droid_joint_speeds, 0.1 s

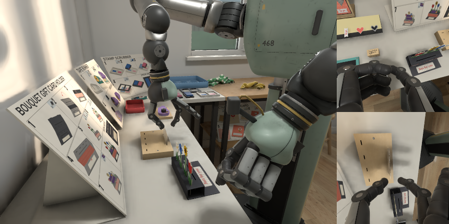R joints 113 49 -123 124 -68 11 10, 409 -229 98, -12 6 -99, -87 48 13, 21, tips 0 -20 145, 23 102 130, 0 19 146, -23 102 129. L joints 112 40 -128 124 -30 -17 -153, 526 66 119, 40 -43 -81, -73 -69 0, 0, tips 0 0 145, 23 -11 108, 0 -12 108, -23 -11 108. Torso joints 669. Base. Camera 788 216 355, -61 -71 -35, -75 66 -1

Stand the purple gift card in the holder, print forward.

[0.04, 0.50, -0.15, 0.12, -0.10, -0.15, -0.29, 0.83, 0.000, 0.000, 0.000, 0.000, -0.010, 0.002, 0.000, 0.000, 0.000, 0.000, 0.000, 0.000, 0.00, 0.00, 0.00, 0.00, 0.00, 0.01, -0.01, 1.00, 0.000, 0.000, 0.000, 0.000, 0.000, 0.000, 0.000, 0.000, 0.000, 0.000, 0.000, 0.000, 0.000, 0.000, 0.000, 0.00]
